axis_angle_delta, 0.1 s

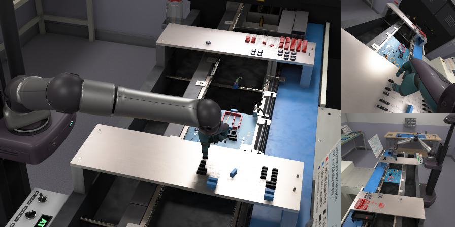R 619 56 285, 0 3 -100, 0 100 3, 12, tips 15 28 124, 15 65 125, 7 43 74, -10 40 66, -21 39 60. Base. Camera 826 -1076 1196, -22 79 -57, 96 28 1

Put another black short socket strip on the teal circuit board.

position: -0.1 0.1 -0.1; gripper: 1.2; thumb: 0.0 0.0 0.0; index: 0.0 0.0 0.0; middle: 0.0 0.0 0.0; ring: 0.0 0.0 0.0; little: 0.1 0.0 -0.1
